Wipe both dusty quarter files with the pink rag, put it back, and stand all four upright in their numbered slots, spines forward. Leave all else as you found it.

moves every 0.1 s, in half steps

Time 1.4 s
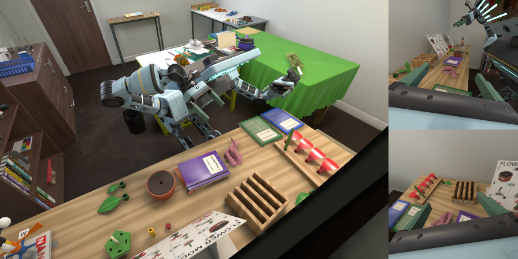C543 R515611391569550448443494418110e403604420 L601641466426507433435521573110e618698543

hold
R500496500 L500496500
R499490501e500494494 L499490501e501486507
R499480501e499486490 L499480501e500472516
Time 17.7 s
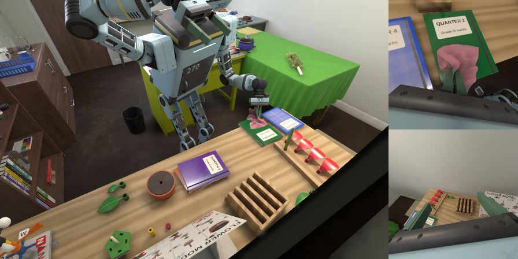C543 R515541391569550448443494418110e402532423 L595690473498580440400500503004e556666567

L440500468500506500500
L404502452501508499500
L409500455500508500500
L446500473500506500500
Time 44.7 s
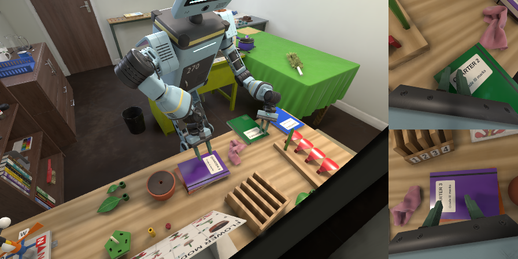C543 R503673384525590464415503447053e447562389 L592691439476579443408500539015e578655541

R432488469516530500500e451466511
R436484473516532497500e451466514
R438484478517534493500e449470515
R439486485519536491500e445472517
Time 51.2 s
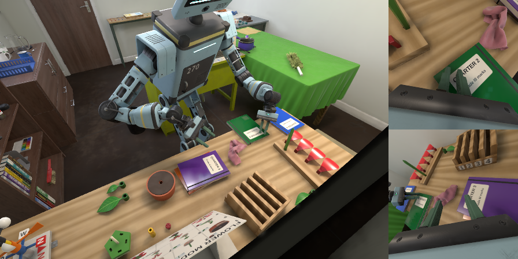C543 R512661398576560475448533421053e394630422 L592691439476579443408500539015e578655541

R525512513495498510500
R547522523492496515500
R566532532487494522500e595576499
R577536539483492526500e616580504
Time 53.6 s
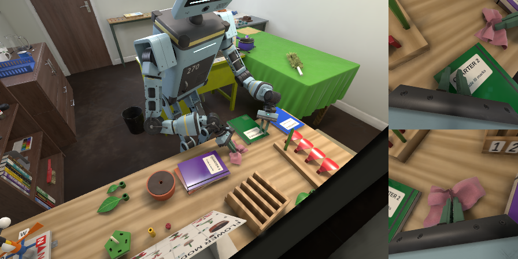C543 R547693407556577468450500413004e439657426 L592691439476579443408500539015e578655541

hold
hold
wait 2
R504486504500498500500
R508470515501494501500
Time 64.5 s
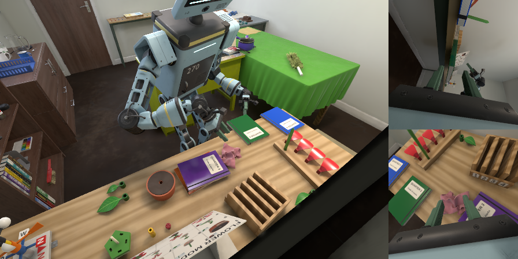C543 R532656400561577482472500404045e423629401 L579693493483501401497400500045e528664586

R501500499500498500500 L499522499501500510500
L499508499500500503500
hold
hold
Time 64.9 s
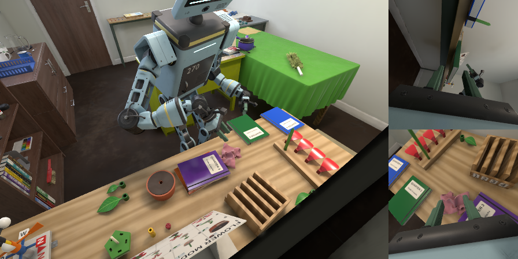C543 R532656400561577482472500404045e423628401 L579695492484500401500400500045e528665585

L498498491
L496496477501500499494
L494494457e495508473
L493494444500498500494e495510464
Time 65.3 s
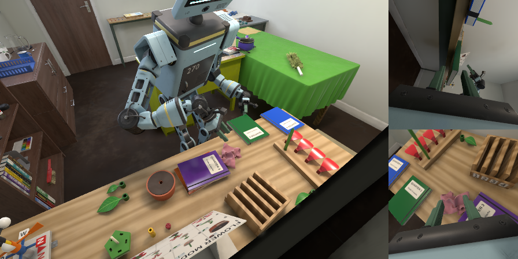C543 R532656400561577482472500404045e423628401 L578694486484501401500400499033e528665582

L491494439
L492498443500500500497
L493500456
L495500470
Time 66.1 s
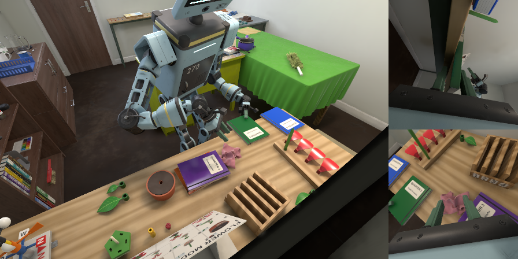C543 R532656400561577483472500404045e423628401 L576694474484500401500400500030e529667573

hold
hold
hold
hold
hold
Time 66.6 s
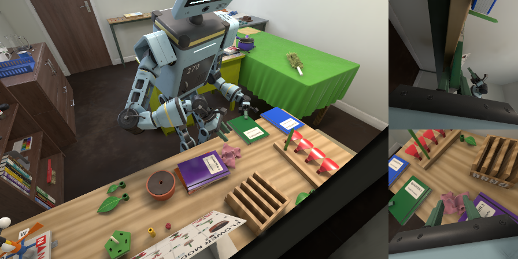C543 R532656400561577483472500404045e423628401 L576694474484500401499400500016e529667574

R499500501506504500500 L501482499499500490500
R500498503514508501500 L503462497498500480500
R500492503524514500500 L505436493494500466500
R501484504533518501500e511504501 L504422489491500454500
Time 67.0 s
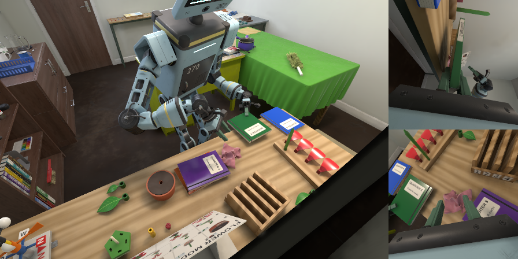C543 R532655401560579488465512407045e424628401 L576685473485503401480402501016e528667576

R501474504535518501500e513504499 L504418483490500447500
R502468506533518501500 L501424480490500447500
R504462504531518499500 L499432477490500447500
R504458504531520499500 L499434474492500446500
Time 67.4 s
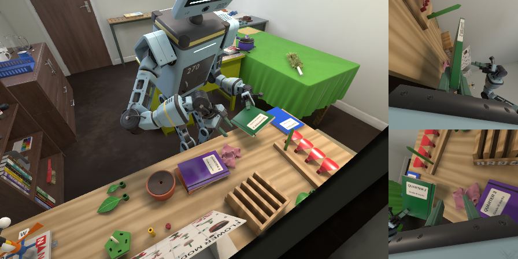C543 R533647402560580500453535419045e427629400 L576670468486504401443418505016e529667576

R504454504530520500500 L498438470493500444500
R505448503530520500500 L498440470493498444500
R507446505528520499500 L496444469492498446500e504504478
R507442505526520499500 L496444469492498446500
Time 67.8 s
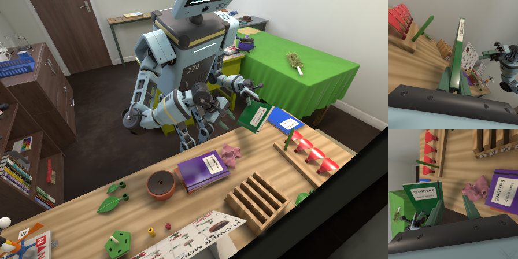C543 R534636403561579508442551436045e431627398 L575657461489506401414449507016e532668573

R507440505524518500500 L494448466492496446500
R508436503524520500500 L494450463493496444500
R510434505524520500500 L492450461492496446500
R510432505521520500500 L492450461491496444500
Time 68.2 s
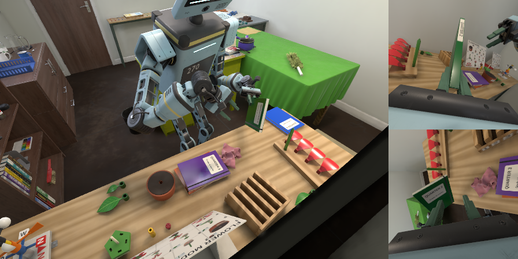C543 R536622404562577513434561455045e437624396 L574647453494505400401488505016e534668568

R511432504520520501500 L492452461489494446500
R512430505518520503500 L493452458489494446500
R515428505517520504500 L490454455489494446500
R519428507518522505500 L490456455488494447500
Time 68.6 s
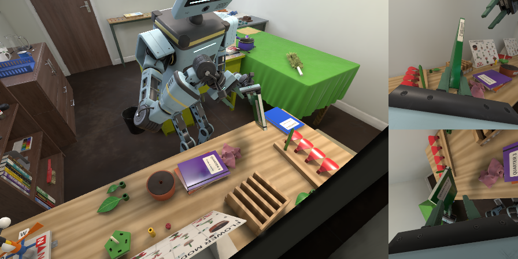C543 R539606405563577513427564475045e446618392 L572638444500500400404529500016e536669560

R525434507517522507500 L487458455488496447500
R529442509514520509500 L488460457486496448500
R532468509509516508500 L491470468490498461500
R532492509505512506500 L494482481493498477500
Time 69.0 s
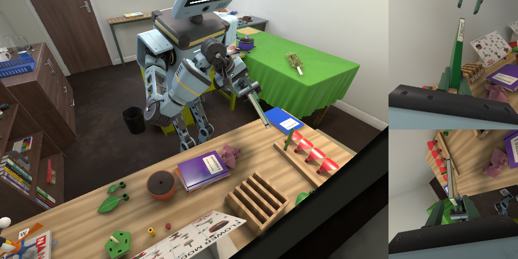C543 R545597406560579512421561491045e459609390 L569631436501492400419559495016e541669554

R519502507503506503500 L496490493495500488500
L499496499495500497500
hold
hold
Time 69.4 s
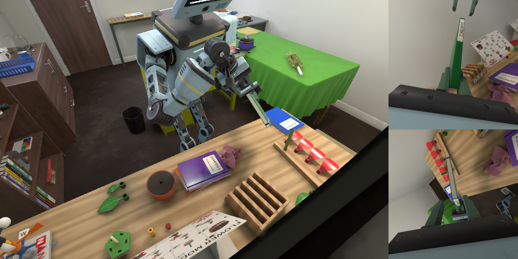C543 R547597407560580511421560493045e462609390 L569630435501490400421561493016e543669554

hold
hold
R506510500
R513524502500500500494
R524538506
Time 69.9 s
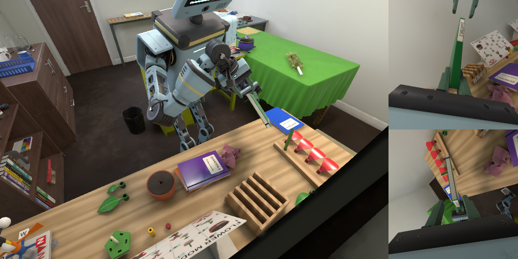C543 R548600407560580512421560493039e462610391 L569630435501490400421561493016e543669554

R531548508501500499494
R535552509
R535550509500500500497
R528538507
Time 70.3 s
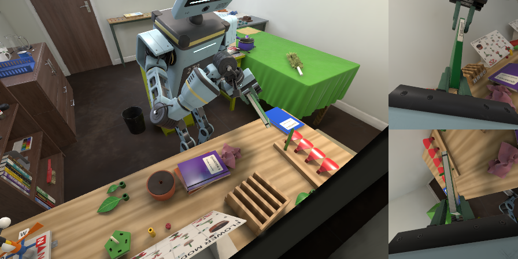C543 R555610408560579512421561493030e464616393 L569630435501490400421561493016e543669554

R520524504500500500500
R510512502
hold
hold
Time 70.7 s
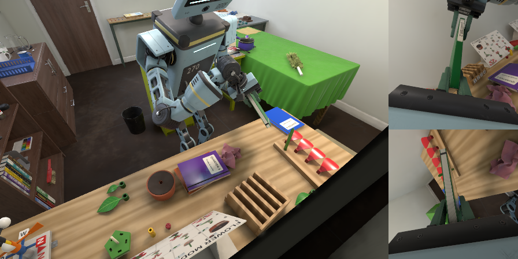C543 R558614409560579512421561493030e465617394 L569630435501490400421561493016e543669554

R499500501500500500470
hold
hold
hold
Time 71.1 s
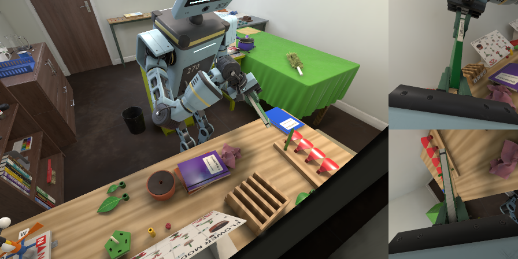C543 R558614409559580512421560493016e465617394 L569630435501490400421561493016e543669554

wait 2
L500498500499500501524
hold
R500498500
hold
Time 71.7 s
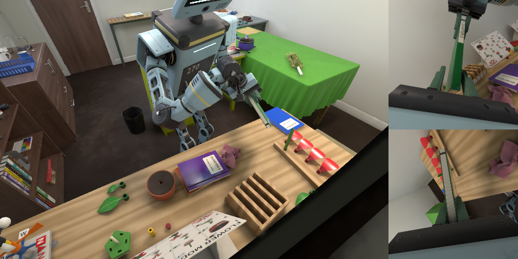C543 R558614409559580512420560493016e465617394 L569630435501490401421560493040e543669554

hold
hold
L498502510
L498504531
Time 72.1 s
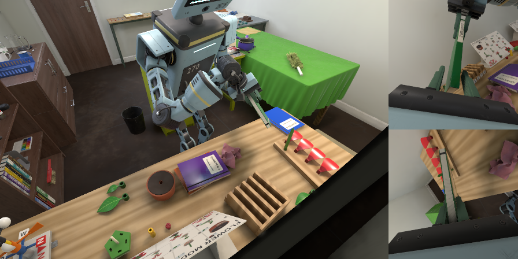C543 R558614409559580512420560493016e465617394 L569630437501490401421560493040e543669554

L499508557
L501510585
R498498486492500499500 L505514584504500502500
R492500461476500503500 L512518556512498508500
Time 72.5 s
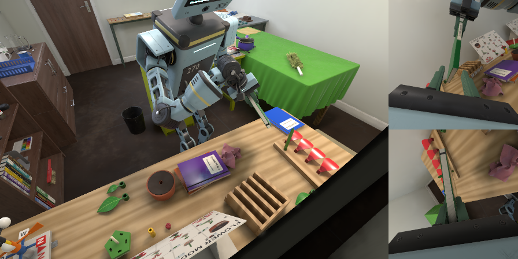C543 R558614407559581508420559490016e465617394 L570633453501493400420560495040e543668571

R487504431463498506500 L524524527522496515500
R482512407454496509500 L536530514529494520500
R480518393448492511500 L545532511531492523500
R480522393447488512500 L549534513535492525500
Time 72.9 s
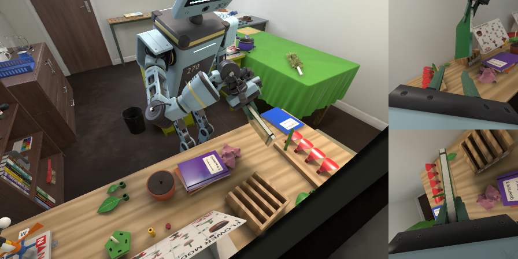C543 R553617387552583481416544467016e460611391 L578639456505514401412547502040e540668569

R481524394448486514500 L549534516537492526500
R484524394448484517500 L549534516539490526500
R489526397449484518500 L547534517542490529500e558496462
R495530403453484520500 L547534520543488531500
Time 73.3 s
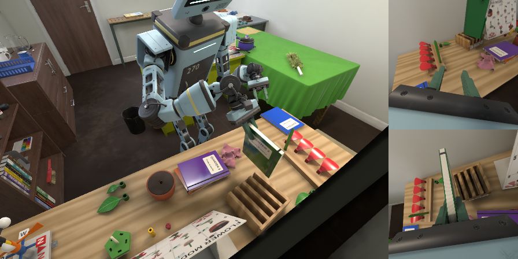C543 R550624364544578455417516446016e454608389 L588646460506544410404527507040e549668561

R504528417464486516500 L544534523545488530500
R513520433475492511500 L540532524548490530500
R519514452486496505500 L533526522544490528500
R522506464 L522518515536492522500
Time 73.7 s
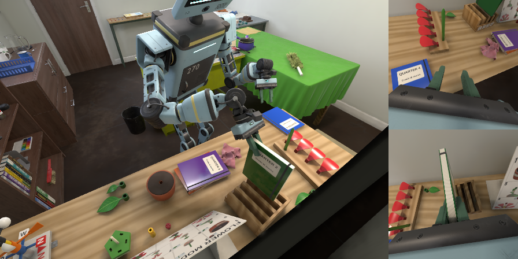C543 R553628350541574446420500440016e456608389 L597653464501571430400504503040e562664551

R517500477 L509510510523494514500
hold
R503496500
L500500500501500499500
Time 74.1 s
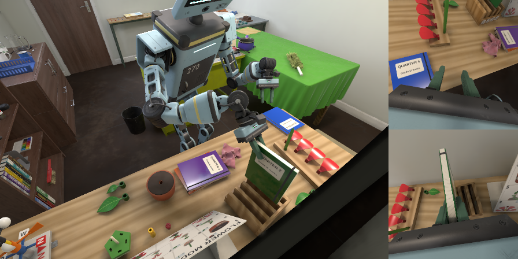C543 R554628348541574446420500440016e458608390 L597654465499576435400500502040e566663548

hold
hold
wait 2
R500496503
hold
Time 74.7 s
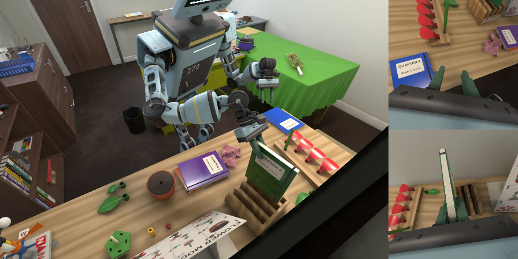C543 R554628348541574446420501440016e458608390 L597654465499576435400500502040e566663548

hold
hold
R497510497499500501500
R496524496
R499536496
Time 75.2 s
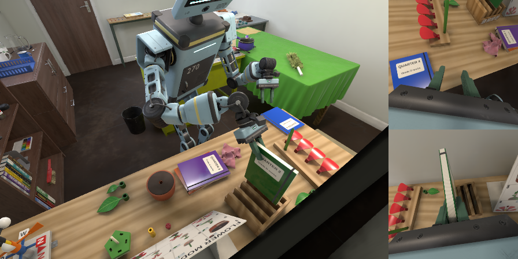C543 R554631348540574446420500440016e458609390 L597654465499576435400500502040e566663548

R502536496
R506530492
R509522489
R509516489
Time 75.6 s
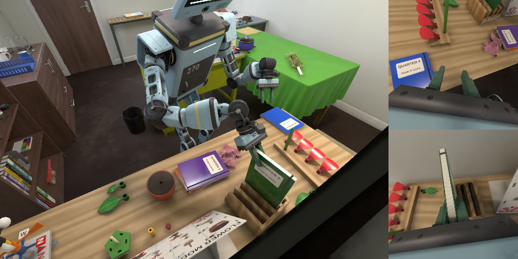C543 R555637346540574446420500440016e459611391 L597654465499576435400500502040e566663548

R506516492
R503524495
R501536499
R500540500
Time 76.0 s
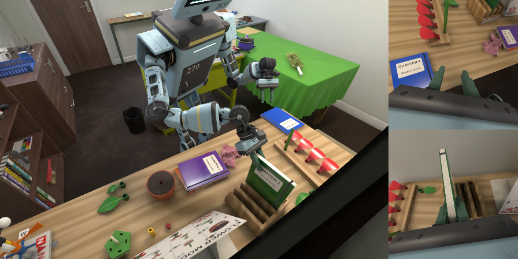C543 R556643345540574446420500440016e460613392 L597654465499576435400500502040e566663548

R500536500
R500526500
R499516501
R499506501
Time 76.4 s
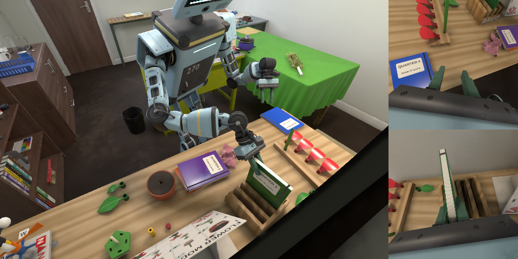C543 R556650345540574446420500440016e459616392 L597654465499576435400500502040e566663548

hold
hold
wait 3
R499502499
hold
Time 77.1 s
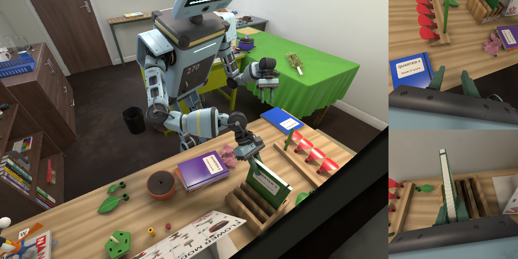C543 R556650345541573446420500440016e459616392 L597654465499576435400500502040e566663548

R501502499
L500500500
hold
R500502497500500500510
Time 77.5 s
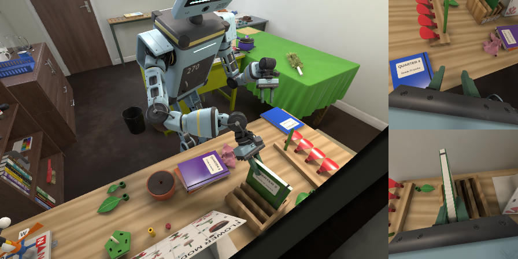C543 R556650345541573446420500440016e459616392 L597654465499576435400500502040e566663548

hold
hold
hold
R495492507
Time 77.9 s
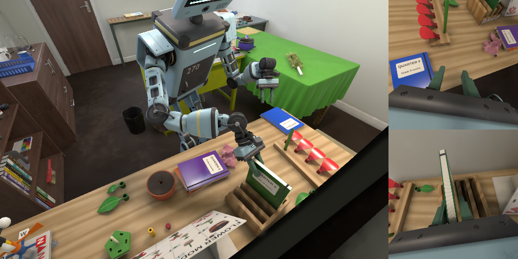C543 R556650345541573446420500440026e459616392 L597654465499576435400500502040e566663548

R489480515
R479462527
R469444541
R463438554501496501500 L505506503497500497500
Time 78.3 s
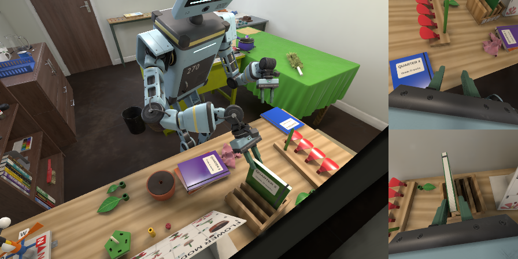C543 R551643351541573446420500440026e454614391 L597654465499576435400500502040e566663548

R459446568505488503500 L516514509495500488500
R465472581507480505496 L539526511494498481500
R476502593508472506500 L563536505493496477500
R486524598508468506496 L581546501493496480488e506500534
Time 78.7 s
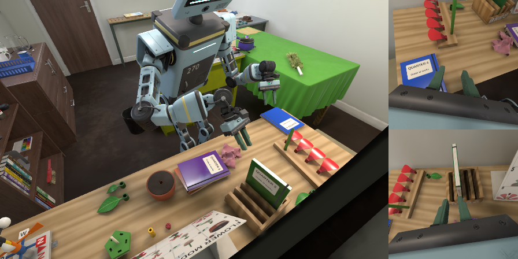C543 R544636368546577455429500430022e445612390 L605659466509573432401512500040e565664554

R491534599507468505500 L587550498495496486500
R496538595503468503496 L585556499499496496479
R499538589500468500500 L578564498504496504500
R500534578500472500500 L570570497506496513495
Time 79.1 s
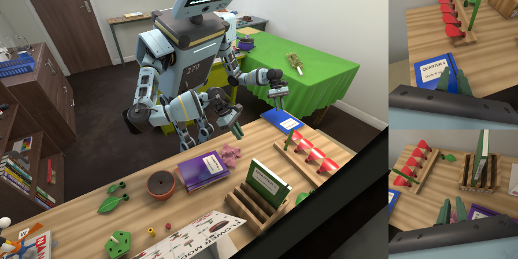C543 R544644388553578468447501415014e440615391 L623671466514572432401517498019e569662555

R501528561499476499500 L557572501507498517500
R503520546499480499500 L541570504507498517500
R501512531499486499500 L524564506506498516500
R500504518499490499500 L511554504503498513500
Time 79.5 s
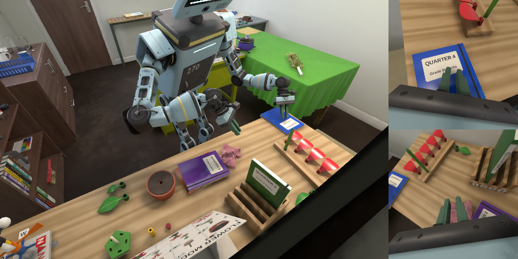C543 R544648399558577475460500408014e439618392 L633686466505576436400504496014e574659551

R499502508499494499500 L504540504502498509500
R501500504 L503522503
R501500501500498500500 L501510501501500501500
hold
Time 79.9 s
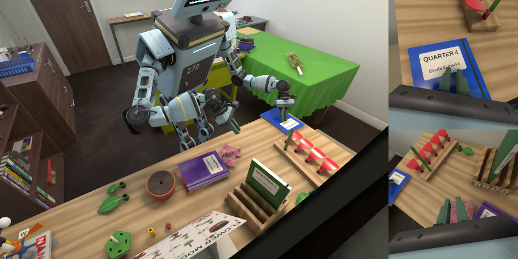C543 R544648400559577476463500407014e438618393 L634690466503577436400500496014e574659550

hold
hold
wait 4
L494512500
L482512495
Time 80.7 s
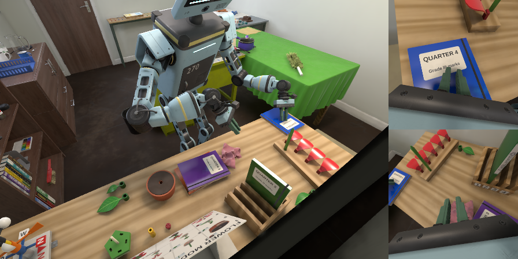C543 R544648400559577477464500407014e438618393 L634690466503577436400501496013e574659550

L458514489504502502500
R501500499 L430514479
L415514474505504503500
L407514470
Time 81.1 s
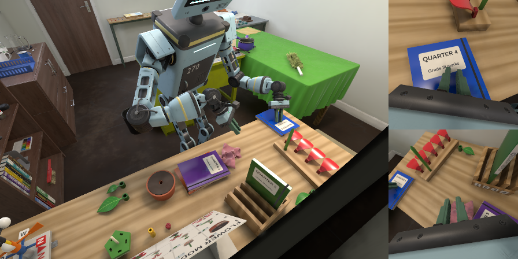C543 R544648400559577477464500407014e438618393 L623690463503578437400501497014e568662550

L405514472504504502500
L403514471503506503500
L403514471503506503500
L404514470505506503500
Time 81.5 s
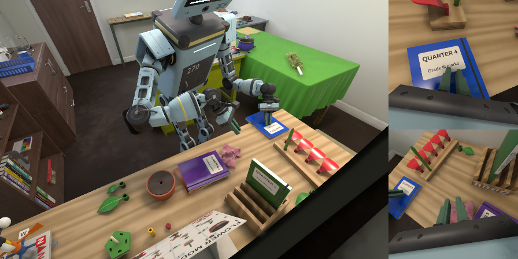C543 R544648400559577477464500407014e438618393 L604691457501578437400501499013e557666550

L405514472505506503500
L404514473503506503500
L405514474
L407514473503504503500
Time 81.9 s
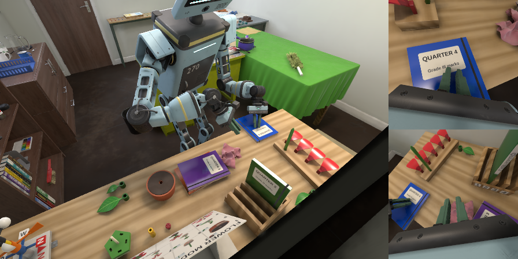C543 R544648400559577476464500407014e438618393 L585691452499579438400501502013e546668548

L421514477504506502500
L443514484
L465512491
hold
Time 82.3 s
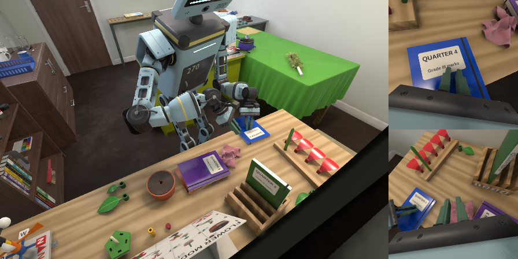C543 R544648400559577477464500407014e438618393 L574691448498579439400501505013e539668546

hold
L493512501
hold
L496504504497504503500
L497486508490506501500
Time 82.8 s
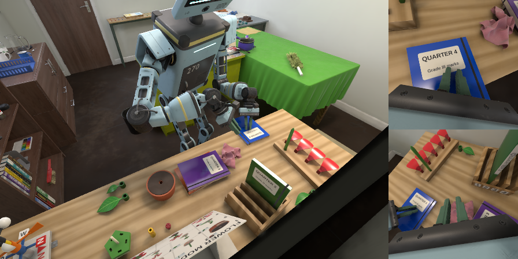C543 R544648400559577477464500407014e438618393 L573691448497578438400500506014e539668547

L504464520475508498500
L511444533455512497500e500504578
L514442546443510499506e494500602
L515446556439502506500
